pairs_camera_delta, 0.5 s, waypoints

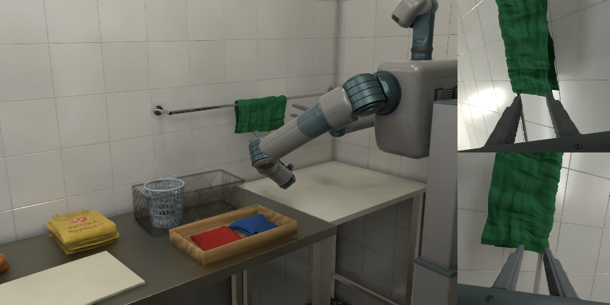R 321 -204 2188, -65 -35 68, 11 -92 -38, 38. L 118 -67 2059, -49 -70 52, -32 69 65, 46. Base. Camera 710, -2 -97 -24

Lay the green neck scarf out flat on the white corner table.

R: position x=+1 y=+104 z=+32 rotation rx=+18.5 ry=+1.0 rz=+15.1 grip=+7 | L: position x=-1 y=+0 z=+0 rotation rx=+0.1 ry=+0.0 rz=-0.1 | base forward=+0 left=+0 turn_left=+0.0
